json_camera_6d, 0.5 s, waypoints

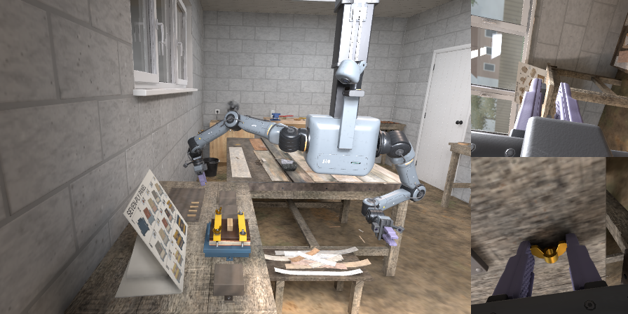R -201 161 1765, 24 95 22, 6 -24 97, 39. L 634 335 1129, -14 24 -96, -3 97 25, 20. Base. Camera 597, 3 -97 -24
{"right": {"position": [-0.201, 0.161, 1.765], "rotation": [-0.970, 0.217, 0.112, 0.059, -0.236, 0.970], "gripper": 0.039}, "left": {"position": [0.634, 0.335, 1.129], "rotation": [-0.990, -0.063, 0.123, -0.031, 0.968, 0.250], "gripper": 0.020}, "base": [0.000, 0.000, 0.000]}

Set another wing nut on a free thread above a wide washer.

{"right": {"position": [-0.187, 0.139, 1.720], "rotation": [-0.988, 0.144, -0.053, -0.087, -0.238, 0.967], "gripper": 0.000}, "left": {"position": [0.634, 0.334, 1.129], "rotation": [-0.990, -0.063, 0.123, -0.031, 0.968, 0.250], "gripper": 0.020}, "base": [0.000, 0.000, 0.000]}
